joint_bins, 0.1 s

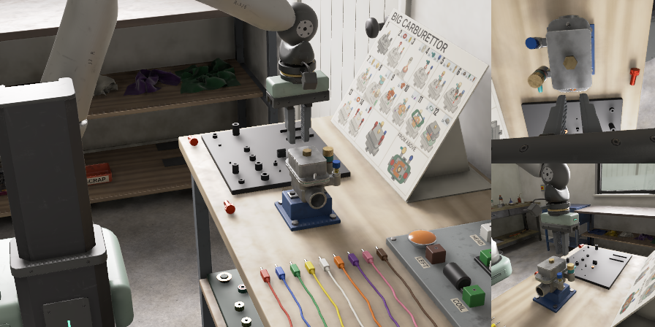R joints 83 17 -1 103 0 60 94, 90 -475 997, 0 -1 -100, -2 100 -1, 17. Torso joints 463. Camera -1285 -23 1649, 87 -22 -44, -26 -96 -3

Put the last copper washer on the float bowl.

126 130 131 127 127 127 118 40 128
